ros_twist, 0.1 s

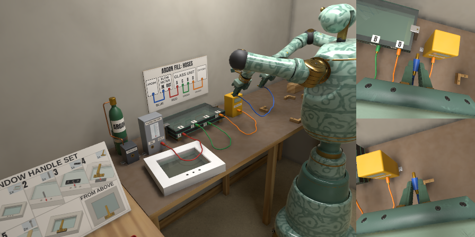R 489 -23 199, 50 0 -87, 0 -100 0, 14. L 491 227 206, 51 0 -86, 0 -100 0, 14. Base. Camera -500 1314 749, 76 -50 -43, -58 -81 -9

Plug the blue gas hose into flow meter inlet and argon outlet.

right_twist: {linear: {x: 0.000, y: 0.000, z: 0.000}, angular: {x: 0.00, y: 0.00, z: 0.00}}
right_gripper: {position: 0.000}
left_twist: {linear: {x: 0.000, y: 0.000, z: 0.000}, angular: {x: 0.00, y: 0.00, z: 0.00}}
left_gripper: {position: 0.000}
cmd_vel: {linear: {x: -0.012, y: 0.225}, angular: {z: 0.00}}
